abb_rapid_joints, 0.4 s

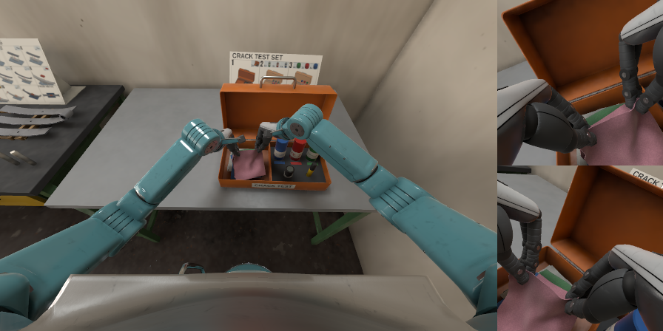R joints 49 22 -49 94 41 -68 43, 534 -37 943, -12 33 -94, 97 24 -3, 0, tips 15 38 125, 22 49 125, 5 48 125. L joints 38 15 -41 104 16 -81 62, 520 45 935, 1 -35 -93, -99 -14 4, 0, tips 18 -40 125, 19 -53 126, 5 -48 126. Torso joints 353. Base. Head 0 54. Camera 126 0 1399, 58 0 -81, 0 -100 0
T_ROB_R: MoveAbsJ [49.3,22.0,-49.0,94.3,40.7,-68.3,43.1], vmax, fine, tool0;
T_ROB_R: g_MoveTo 0.0;
T_ROB_R: Set_thumb [14.9,38.1,125.0];
T_ROB_R: Set_index [21.8,48.7,125.1];
T_ROB_R: Set_middle [4.8,48.3,124.9];
T_ROB_L: MoveAbsJ [37.7,15.1,-41.5,103.7,15.8,-81.5,61.7], vmax, fine, tool0;
T_ROB_L: g_MoveTo 0.0;
T_ROB_L: Set_thumb [18.2,-40.4,125.5];
T_ROB_L: Set_index [19.1,-52.6,125.9];
T_ROB_L: Set_middle [4.5,-47.6,125.8];
Set_torso [352.7];
Set_base [0.0,0.0,0.0];
Set_head [0.1,54.3];

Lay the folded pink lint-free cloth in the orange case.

T_ROB_R: MoveAbsJ [53.0,18.6,-50.9,83.3,45.2,-67.3,39.5], vmax, fine, tool0;
T_ROB_R: Set_thumb [16.9,61.5,115.7];
T_ROB_R: Set_index [19.3,33.8,117.8];
T_ROB_R: Set_middle [5.0,41.8,121.3];
T_ROB_L: MoveAbsJ [39.9,13.8,-39.9,95.3,20.6,-79.3,58.8], vmax, fine, tool0;
T_ROB_L: g_MoveTo 0.6;
T_ROB_L: Set_thumb [17.7,-63.7,116.0];
T_ROB_L: Set_index [19.4,-38.2,119.8];
T_ROB_L: Set_middle [4.8,-40.0,121.1];
Set_base [0.0,0.1,0.0];
